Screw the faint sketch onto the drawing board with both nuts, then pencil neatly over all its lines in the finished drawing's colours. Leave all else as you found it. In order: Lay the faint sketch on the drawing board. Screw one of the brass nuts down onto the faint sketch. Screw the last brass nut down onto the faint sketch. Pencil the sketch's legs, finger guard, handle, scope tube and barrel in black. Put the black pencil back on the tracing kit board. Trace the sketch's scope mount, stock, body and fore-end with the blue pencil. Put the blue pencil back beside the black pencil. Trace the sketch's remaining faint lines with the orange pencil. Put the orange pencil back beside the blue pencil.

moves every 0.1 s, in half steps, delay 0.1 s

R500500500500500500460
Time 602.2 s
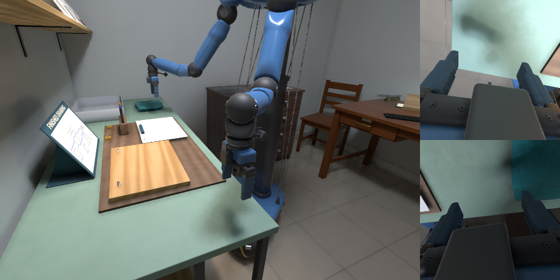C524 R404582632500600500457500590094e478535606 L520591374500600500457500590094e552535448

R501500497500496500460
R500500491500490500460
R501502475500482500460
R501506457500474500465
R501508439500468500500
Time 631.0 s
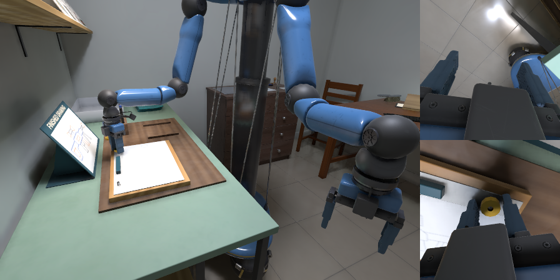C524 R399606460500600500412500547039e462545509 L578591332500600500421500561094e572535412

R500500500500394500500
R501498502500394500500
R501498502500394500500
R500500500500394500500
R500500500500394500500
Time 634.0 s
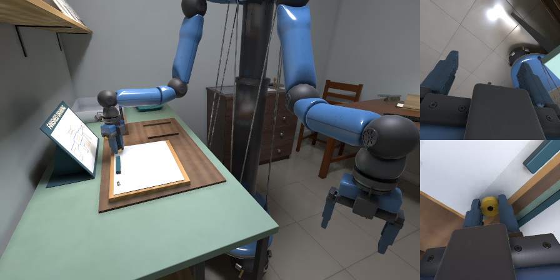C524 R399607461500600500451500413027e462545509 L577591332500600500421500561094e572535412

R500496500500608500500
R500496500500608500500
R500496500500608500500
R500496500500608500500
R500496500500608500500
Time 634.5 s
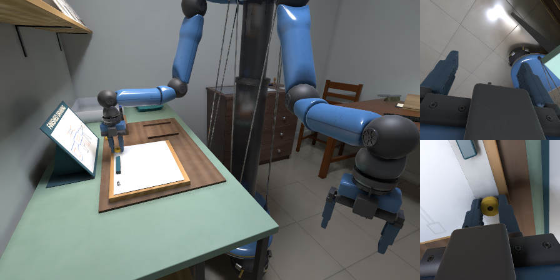C524 R399607461500600500400500496027e463545509 L577591332500600500421500561094e572535412

R500496500500608500500
R500496500500608500500
R500496500500608500500
R500496500500608500500
R500496500500608500500
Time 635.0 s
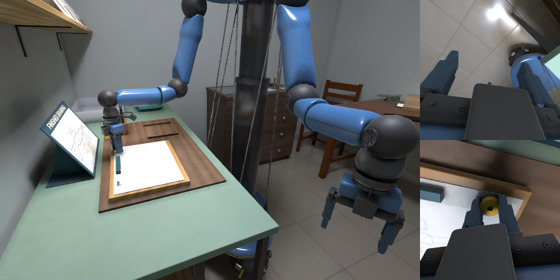C524 R399607461500600500444500583027e463545509 L577591332500600500421500561094e572535412

R500496500500610500500
R500496500500608500500
R500496500500608500500
R500496500500608500500
R500496500500608500500
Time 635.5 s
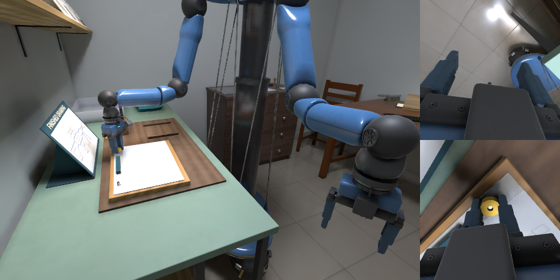C524 R399607460500600500551500586027e463545509 L577591332500600500421500561094e572535412

R500496500500610500500
R500496500500610500500
R500496500500608500500
R500496500500608500500
R500496500500608500500
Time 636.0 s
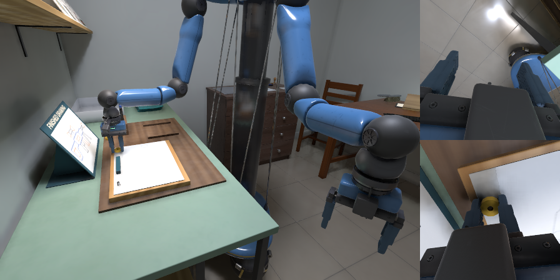C524 R399607460500600500599500511027e463545509 L577591332500600500421500561094e572535412

R500496500500604500500
R500496500500588500500
R500496500500568500512
R500496500500542500500
R500496500500520500500
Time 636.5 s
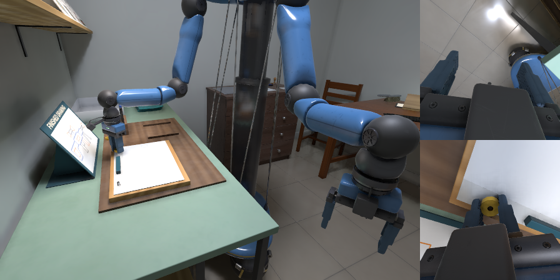C524 R399607460500600500581500441027e463545509 L577591332500600500421500561094e572535412

R500496500500504500500
R503498501500488500500
R503502501500466500500
R501500502500446500500
R501500502500424500500
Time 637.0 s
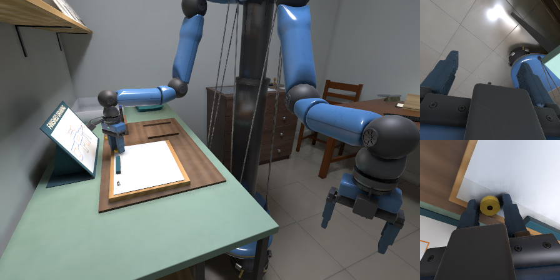C524 R399606460500600500592500461039e463545509 L578591332500600500421500561094e572535412

R501500502500404500500
R500500500500396500500
R500500500502394499500
R500500500502394499500
R500500500500394500500
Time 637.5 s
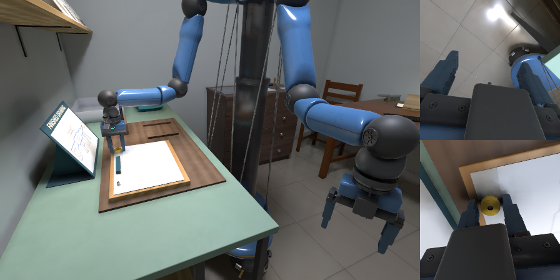C524 R399606460500600500579500561039e462545509 L578591332500600500421500561094e572535412

R500498500500394500500
R501498502500394500500
R501500502500394500500
R500500500500396500500
R500500500500394500500
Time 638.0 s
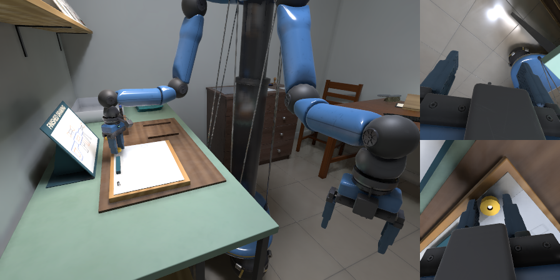C524 R399606461499600500502500600039e463545510 L578591332500600500421500561094e572535412

R500500500500394500500
R500500500500394500500
R500498500500394500500
R500498500500394500500
R501500502500394500500
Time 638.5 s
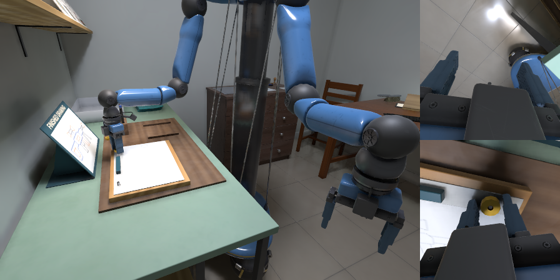C524 R399606460500600499417500555039e463545510 L578591332500600500421500561094e572535412

R501500502500396500500
R500500500500396500500
R500498500500394500500
R500498500501394502500
R500500500501394502500
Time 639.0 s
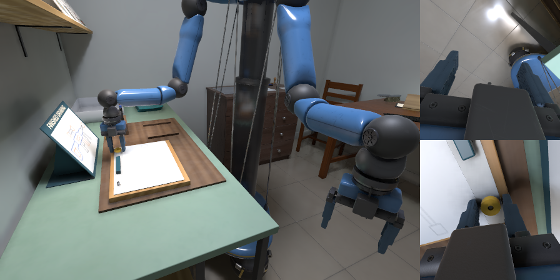C524 R399606461500600500408500460039e463545510 L578591332500600500421500561094e572535412

R500500500500394500500
R500500500500394500500
R500500500500394500500
R501500502500394500500
R500498500500398500500
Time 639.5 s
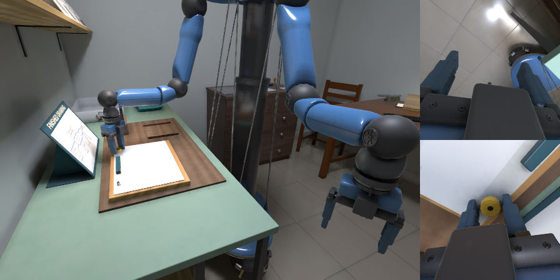C524 R399606461500600500485500401039e463545509 L578591332500600500421500561094e572535412

R500498500500414500500
R500500500500434500480
R500500500500458500500
R500500500500478500500
hold
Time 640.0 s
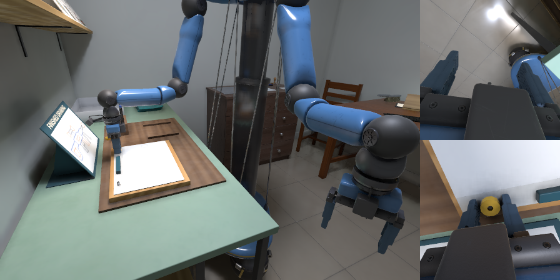C524 R399606461500600500538500407029e462545509 L578591332500600500421500561094e572535412

hold
hold
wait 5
R500502500500516500500
R500502500500538500500
R500502500500570500500
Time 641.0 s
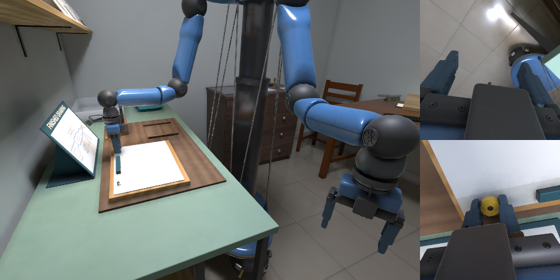C524 R399606461500600500519500402028e462545509 L578591332500600500421500561094e572535412

R500502500500596500500
R500502500500606500500
R500502500500608500500
R500502500500610500500
R500502500500610500500
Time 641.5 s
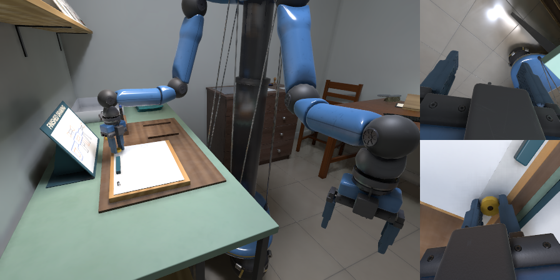C524 R399607460500600500435500424028e462545509 L578591332500600500421500561094e572535412

R500502500500610500500
R500502500500610500500
R500502500500608500500
R500502500500608500500
R500502500500610500500
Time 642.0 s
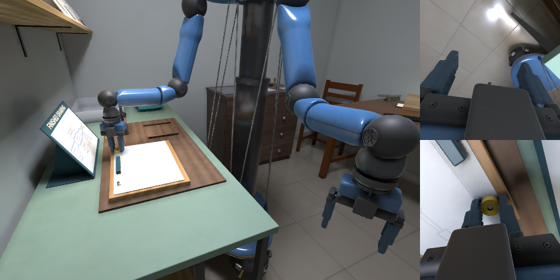C524 R399607460500600500401500515028e462545509 L578591332500600500421500561094e572535412

R500502500500610500500
R500502500500610500500
R500502500500610500500
R500502500500608500500
R500502500500608500500
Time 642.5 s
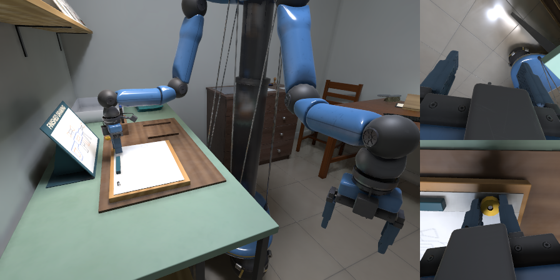C524 R399607460500600500462500592028e463545509 L578591332500600500421500561094e572535412

R500502500500610500500
R500502500500610500500
R500502500500610500500
R500502500500610500500
R500502500500610500500
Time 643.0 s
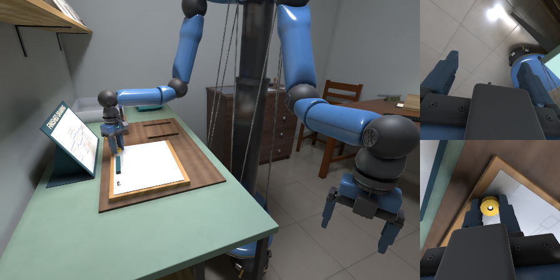C524 R399607461500600500567500574028e463545509 L578591332500600500421500561094e572535412

R500502500500608500500
R500502500500608500500
R500502500500610500500
R500502500500610500500
R500502500500606500500
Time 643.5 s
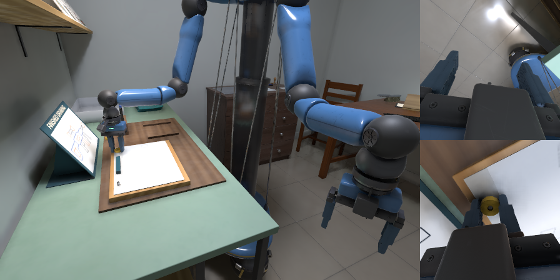C524 R399607461500600500600500491028e462545509 L578591332500600500421500561094e572535412

R500502500500590500500
R500502500500568500510
R500502500500542500500
R500500500500522500500
R500500500500504500500
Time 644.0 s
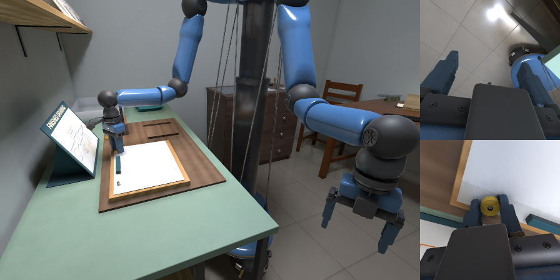C524 R399607460500600500580500440038e462545509 L578591332500600500421500561094e572535412

R500500500500488500500
R500500500500468500500
R500500500500446500500
R500498500500422500500
R500498500500404500500
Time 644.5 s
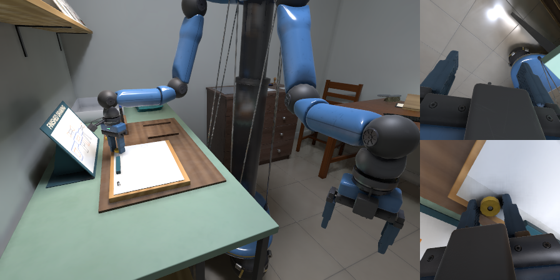C524 R399607460500600500597500477038e462545509 L578591332500600500421500561094e572535412

R500500500500396500500
R500500500500396500500
R500500500500396500500
R500500500500394500500
R501500502500394500500
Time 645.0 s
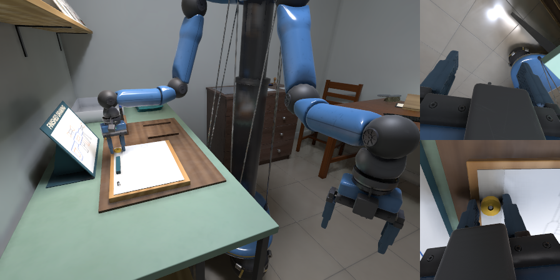C524 R399607460500600500566500575038e463545509 L578591332500600500421500561094e572535412

R501500502500394500500
R500500500500394500500
R500500500500394500500
R500498500500394500500
R500498500500394500500
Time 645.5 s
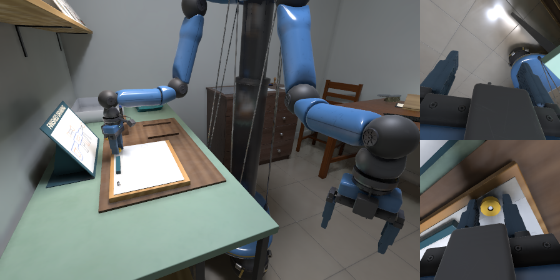C524 R399607460499600500482500598038e463545510 L578591332500600500421500561094e572535412

R500500500502394499500
R500500500502396499500
R500500500500396500500
R500500500500394500500
R501498502500394500500
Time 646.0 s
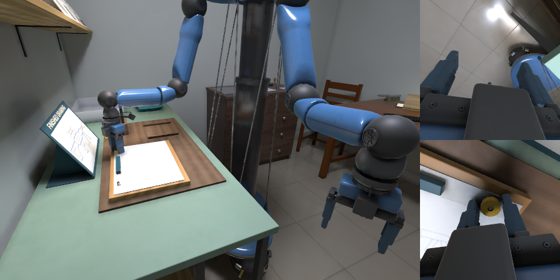C524 R399607460500600500407500538038e462545509 L578591332500600500421500561094e572535412

R500498500500394500500
R500500500500394500500
R500500500500394500500
R500500500500394500500
R500500500500394500500
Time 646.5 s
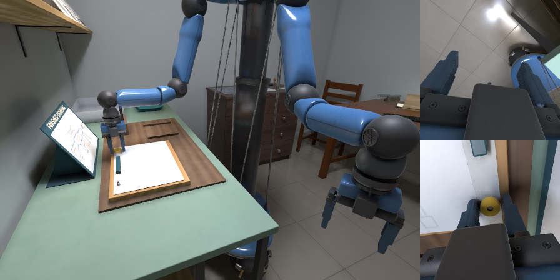C524 R399607460500600500424500435038e462545509 L578591332500600500421500561094e572535412

R500498500500396500500
R500498500500394500500
R500500500500394500500
R501500502500398500500
R501500502500414500500
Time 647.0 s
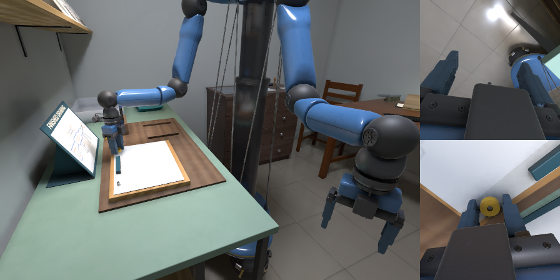C524 R399607460500600500503500400038e462545509 L578591332500600500421500561094e572535412

R500500500500434500480
R500500500500458500500
R500498500500478500500
hold
R500500500500498500500
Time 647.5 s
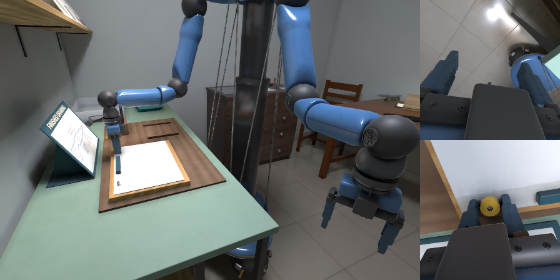C524 R399607461500600501538500408029e462545509 L578591332500600500421500561094e572535412

hold
hold
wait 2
R500500500498518501500
R500500500498540501500
R500500500500568500500
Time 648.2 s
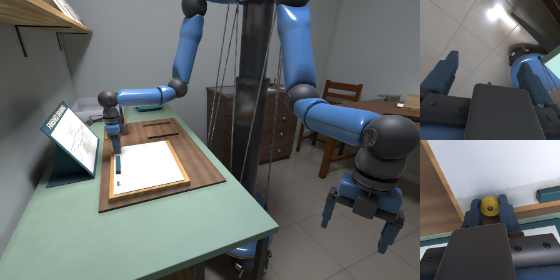C524 R399607461500600500518500402029e463545509 L578591332500600500421500561094e572535412

R500500500499590498500
R500500500499602498500
R500500500500604500500
R500500500500604500500
R500500500500604500500
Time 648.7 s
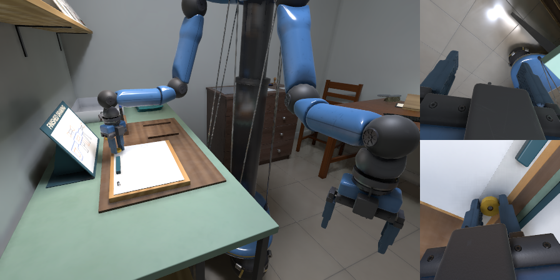C524 R399607461500600500430500428029e462545509 L578591332500600500421500561094e572535412

R500500500500604500500
R500500500500604500500
R500500500500606500500
R500500500500606500500
R500500500500604500500
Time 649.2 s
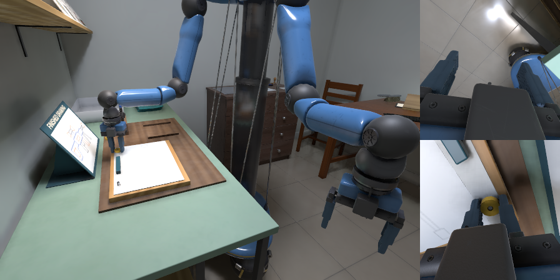C524 R399607461500600500402500519029e463545509 L578591332500600500421500561094e572535412

R500500500500604500500
R500500500500604500500
R500500500500604500500
R500500500500604500500
R500500500500604500500
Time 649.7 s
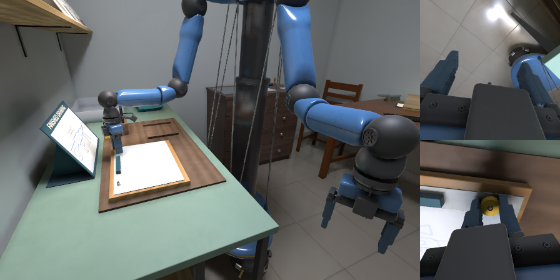C524 R399607461500600500453500588029e463545509 L578591332500600500421500561094e572535412

R500500500500604500500
R500500500500604500500
R500500500500606500500
R500500500500602500500
R500500500500586500500
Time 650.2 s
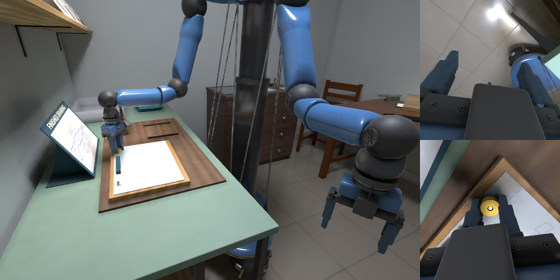C524 R399607461500600500546500589027e463545509 L578591332500600500421500561094e572535412

R500500500500566500500
R500500500500544500500
R500500500500526500500
hold
hold
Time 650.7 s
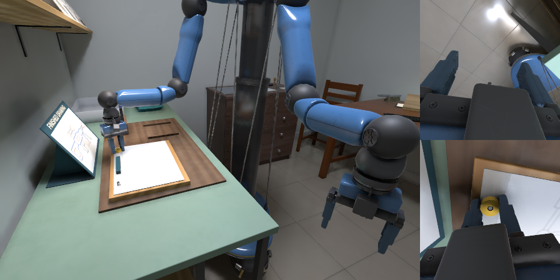C524 R399607460500600500575500567029e462545509 L578591332500600500421500561094e572535412

R500500500500520500500
R500500500500534500500
R500500500500530500500
R500498500500520500500
R500498500500516500500
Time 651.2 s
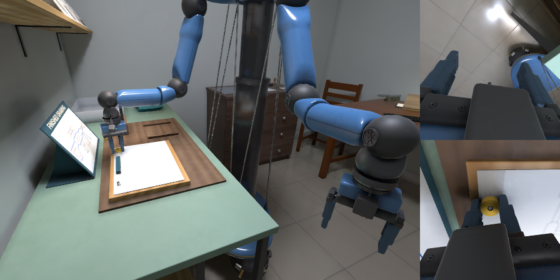C524 R399607460500600500587500550029e462545509 L578591332500600500421500561094e572535412

R500498500500514500500
hold
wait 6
R500498500500500500511
hold
hold
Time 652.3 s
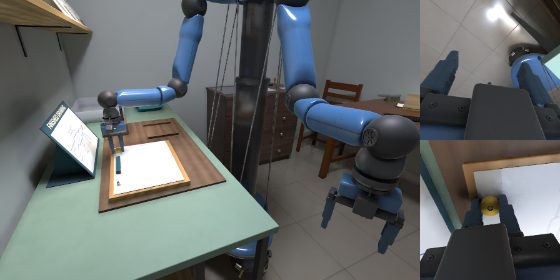C524 R399607460500600501590500544028e462545509 L578591332500600500421500561094e572535412

hold
hold
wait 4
R500484500
R501470502500500500503
R499470503498494501500
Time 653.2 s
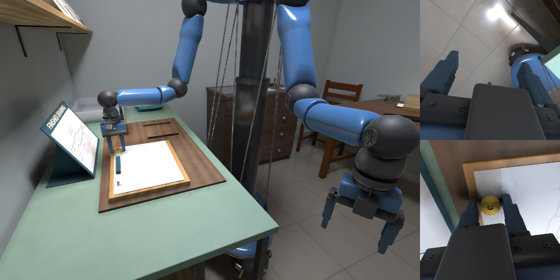C524 R399605460500600500590500544039e462545509 L578591332500600500421500561094e572535412

R496478506500488500500
R491482513500478500500
R484486522500470500500
R479490529500466500500
R477492534500464500500
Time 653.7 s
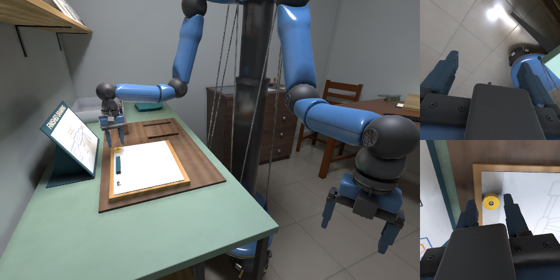C524 R397599464500600500580500561042e462545510 L578591332500600500421500561094e572535412

R476496537500464500500
R476500537500464500500
R474502538500462500500
R473502539502462499500
R473502540502464499500
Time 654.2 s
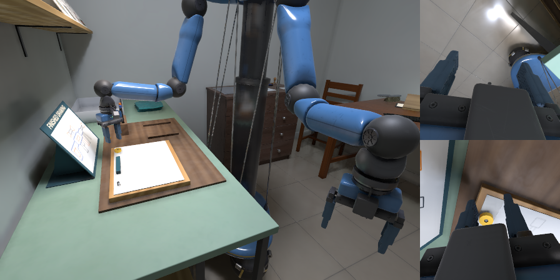C524 R390599474500600500554500584042e459545513 L578591332500600500421500561094e572535412

R473504540501464502500
R473504540501462502500
R472504541500462500500
R471506540500464500500
R473506539500464500500
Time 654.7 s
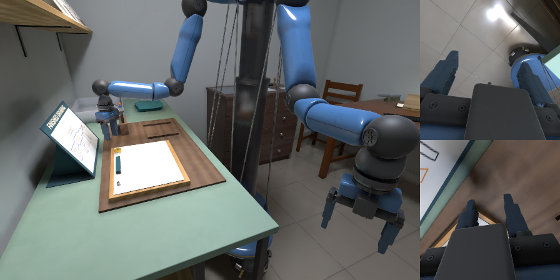C524 R382600485500600500521500598042e456544515 L578591332500600500421500561094e572535412

R473506540500464500500
R472506541500464500500
R473506539501462502500
R474506538501462502500
R474506538500464500500
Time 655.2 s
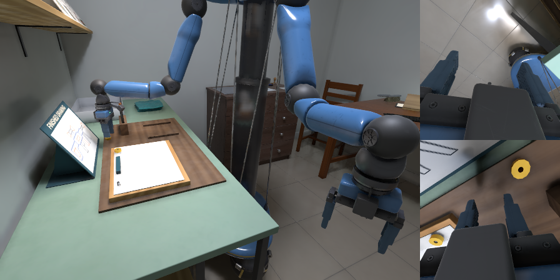C524 R375602496500600500486500599042e452543517 L578591332500600500421500561094e572535412

R474506538500464500500
R475506535500464500500
R478506531500464500500
R483502524501470502500
R490502516501478502500
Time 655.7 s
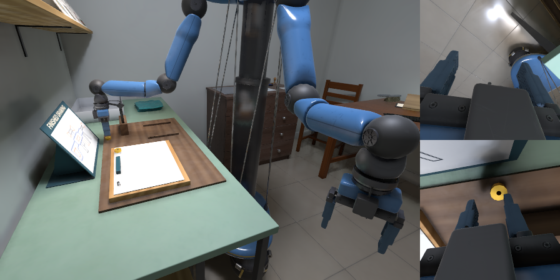C524 R368604506500600500454501589042e447541519 L577591332500600500421500561094e572535412

R494502510500484500500
R498500505500488500500
hold
R500500500500498500500
R500500500500498500500
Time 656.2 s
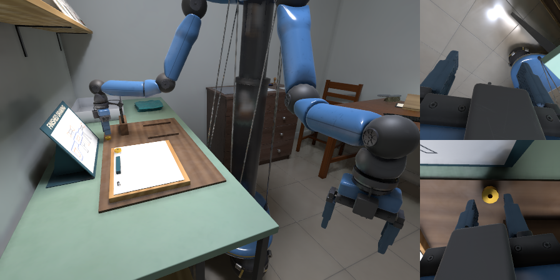C524 R367604508500600500444500583042e446541520 L578591332500600500421500561094e572535412

hold
hold
R500504500500506500500
R500510500500510500500
R500516500500512500500
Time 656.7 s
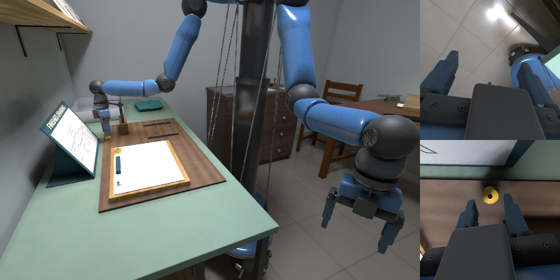C524 R367605508500600500446500584042e446541520 L578591332500600500421500561094e572535412

R500520500500514500500
R498524501
R498526501500504500500
R500524500
R502518499
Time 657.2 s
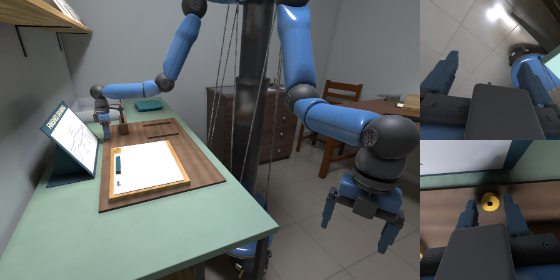C524 R367611508500600500452500588042e445541520 L578591332500600500421500561094e572535412

hold
R500502500
R500500500500500500460
R500500500500500500460
R500500500500500500460
hold
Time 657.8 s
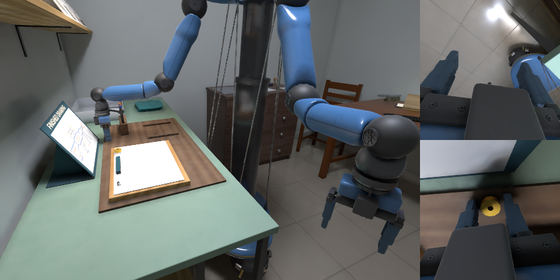C524 R367613507500600500452500588042e445541520 L578591332500600500421500561094e572535412

hold
R501498502500500500470
hold
hold
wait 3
R501486497500498500500
